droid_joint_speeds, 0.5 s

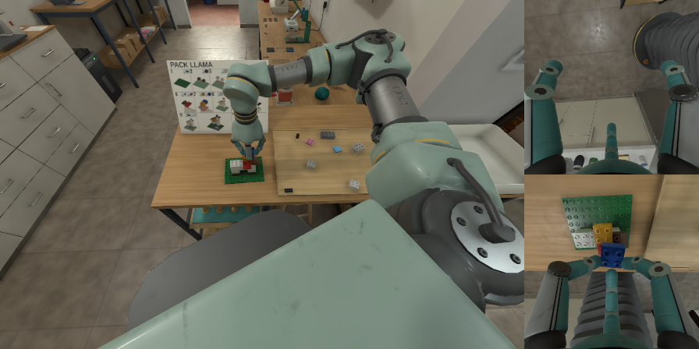R joints 96 39 -101 113 -119 97 8, 454 -169 985, 0 0 -100, -81 -59 0, 19, tips 0 -24 146, 18 13 145, -5 3 139. L joints 17 109 0 121 -104 117 -99, 291 449 1166, 0 0 -100, 0 -100 0, 142, tips 0 82 147, 71 -41 147, -71 -41 147. Torso joints 418. Base. Head -27 56. Camera 88 -30 1441, 50 -25 -83, -45 -89 0

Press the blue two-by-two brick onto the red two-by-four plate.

[-0.06, -0.02, -0.02, 0.01, -0.06, -0.04, 0.05, 0.97, -0.002, 0.001, 0.000, 0.002, -0.002, 0.000, 0.000, 0.000, 0.000, 0.01, 0.00, 0.00, 0.00, 0.00, 0.00, 0.00, 0.00, 0.000, 0.000, 0.000, 0.000, 0.000, 0.000, 0.000, 0.000, 0.000, 0.000, 0.000, 0.000, 0.000, 0.00, 0.00]
